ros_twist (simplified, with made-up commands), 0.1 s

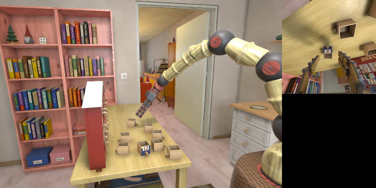R 458 -643 109, 52 -20 -83, 37 93 1, 70. Base. Camera 650 369 448, -19 -96 -19, -98 20 -2

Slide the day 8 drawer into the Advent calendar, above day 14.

twist: {linear: {x: 0.009, y: -0.015, z: -0.024}, angular: {x: 0.00, y: 0.00, z: 0.00}}
gripper: {position: 0.070}
cmd_vel: {linear: {x: 0.000, y: 0.000}, angular: {z: 0.00}}
